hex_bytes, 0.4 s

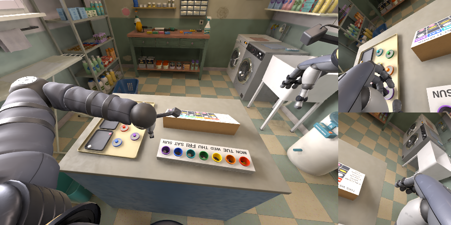R 385 217 328, 0 100 0, 34 0 94, 96, tips 15 -12 123, 21 106 124, 4 106 125, -13 107 122, -28 104 102. L -82 432 353, 0 100 0, 25 0 -97, 13, tips 18 -27 106, 17 -66 108, 7 -44 74, -10 -41 63, -22 -39 58. Base. Head 20 42. Camera 558, 0 67 74, 100 0 0

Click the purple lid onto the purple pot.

80080080080080080000080080080080080080080080080080080080080080080074074E7CA800800800DC480080080080080080080080080080180E81F8017FF818800800800800800
